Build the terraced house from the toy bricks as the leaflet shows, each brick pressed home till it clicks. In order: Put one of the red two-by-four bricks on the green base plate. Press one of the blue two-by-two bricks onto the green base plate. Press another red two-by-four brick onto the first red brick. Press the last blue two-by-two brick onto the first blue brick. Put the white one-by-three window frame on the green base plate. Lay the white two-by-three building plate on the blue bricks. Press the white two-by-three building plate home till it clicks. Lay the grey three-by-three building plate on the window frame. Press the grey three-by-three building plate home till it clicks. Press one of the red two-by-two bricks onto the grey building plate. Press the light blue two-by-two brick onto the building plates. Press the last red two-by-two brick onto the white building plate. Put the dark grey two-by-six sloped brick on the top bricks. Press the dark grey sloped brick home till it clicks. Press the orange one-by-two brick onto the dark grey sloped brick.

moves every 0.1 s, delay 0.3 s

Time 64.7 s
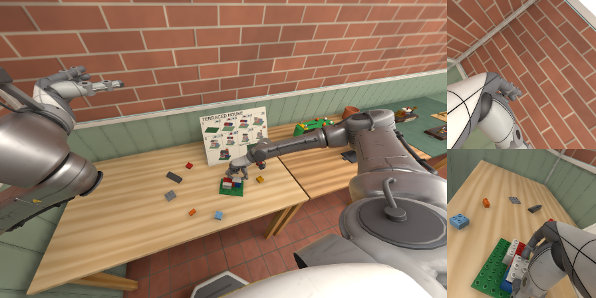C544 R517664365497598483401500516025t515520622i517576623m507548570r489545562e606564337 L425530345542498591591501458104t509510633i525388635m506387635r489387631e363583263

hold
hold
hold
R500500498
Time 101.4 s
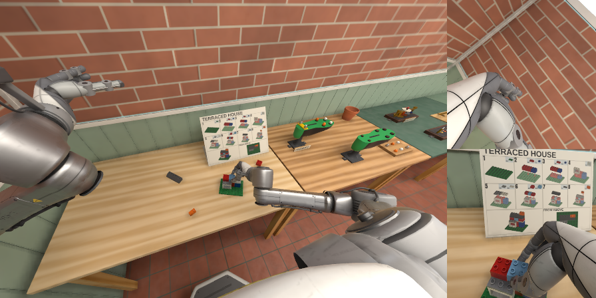C543 R512661367449586507514500599015t515527634i517568635m507549567r489546560e615612301 L425530345542498591591501458104t509510633i525388635m506387635r489387631e363583263

R500510499t504541483
R500508499t504541483
Rt504541483
Rt505541483
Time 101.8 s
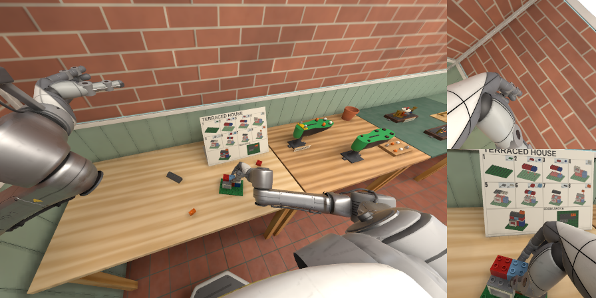C543 R512662368449586507514500599015t515527634i517568635m507549567r489546560e614612301 L425530346542498591591501458104t509510633i525388635m506387635r489387631e363583263

Rt505541483
Rt503532489i506467485
R500504499t501511498i502488497
R500500498t500499500i500501500e500498503
R500499498
R500499499
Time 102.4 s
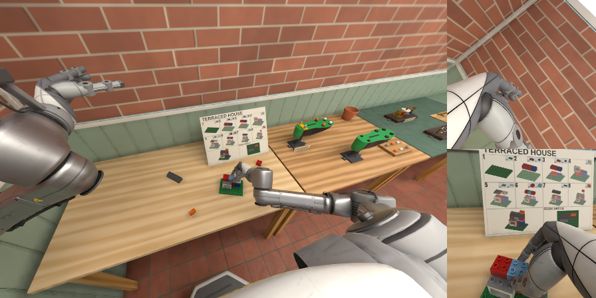C543 R512662368449586507514500599015t515527634i517568635m507549567r489546560e614613301 L425530346542498591591501458104t509510633i525388635m506387635r489387631e363583264

R500494498t500500499i500500499
R501487499t500498500i500502500
R506481504500501501500t499495500i500508500m500499503r500499503
R514480510500503501500t499493500i500511500m500498507r500498506
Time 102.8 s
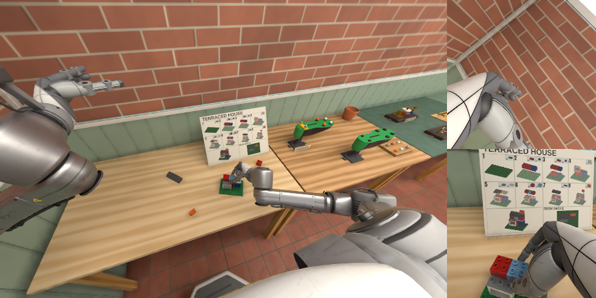C543 R512662367449586507514501599019t514525634i517570636m507549567r489546560e615612301 L425530345542498591591501458104t509510633i525388635m506387635r489387631e363583263

R525484519500505501500t499493500i500511500m500498508r500498508e513481504
R534489527501506501500t499493500i500509500m500499508r500499506e516479502
R540494531501508502500t499497500r500499505e515482498
R544497533501510502500m500501503e512487495
